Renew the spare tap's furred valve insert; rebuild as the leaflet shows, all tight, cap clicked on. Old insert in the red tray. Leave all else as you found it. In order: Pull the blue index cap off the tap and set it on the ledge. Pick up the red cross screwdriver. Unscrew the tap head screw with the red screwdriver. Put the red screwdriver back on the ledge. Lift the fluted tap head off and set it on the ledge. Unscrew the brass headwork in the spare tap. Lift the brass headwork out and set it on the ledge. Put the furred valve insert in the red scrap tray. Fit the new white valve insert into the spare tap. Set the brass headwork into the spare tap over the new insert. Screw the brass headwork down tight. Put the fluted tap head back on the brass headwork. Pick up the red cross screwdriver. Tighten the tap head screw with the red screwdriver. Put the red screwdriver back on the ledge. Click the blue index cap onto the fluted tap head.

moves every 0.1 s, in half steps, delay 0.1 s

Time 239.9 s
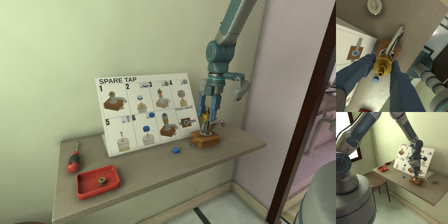C521 R544567404500600501557501418040e560430345

R483498493498606499500
R482498496497606501500
R482498500498606502500
R484498503498606502500
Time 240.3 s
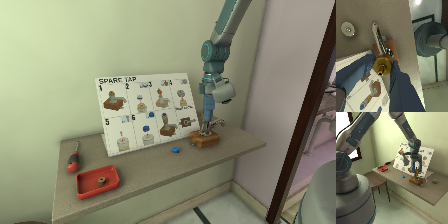C521 R540567403501600501484501401040e557430345

R485498506498606501500
R486498509498606501500
R488498511498606501500
R492498512499606501500
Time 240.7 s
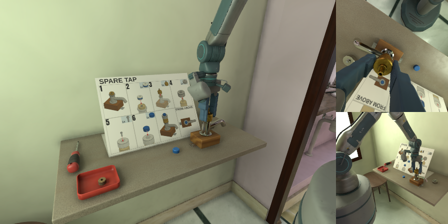C521 R537567406501600500420501440040e555431345

R494498513499606502500
R499498515499606502500
R502498514500606500500
R506498514500606500500
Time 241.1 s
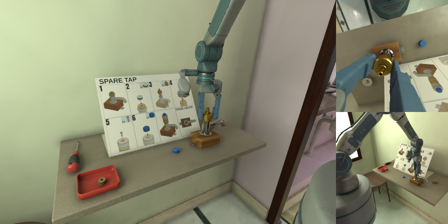C521 R536567409501600500401501512040e555433347

R509498512500606500500
R511498510500606500500
R513498508500606500500
R516498504501604499500
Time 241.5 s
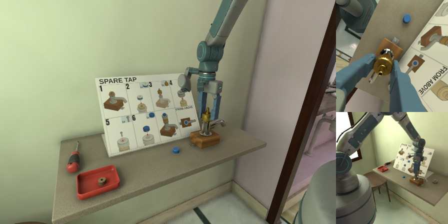C521 R538567413500600500437500578040e556435349

R518498502501604498500
R518498499501606498500
R517498495498606498500
R516498494498596498500
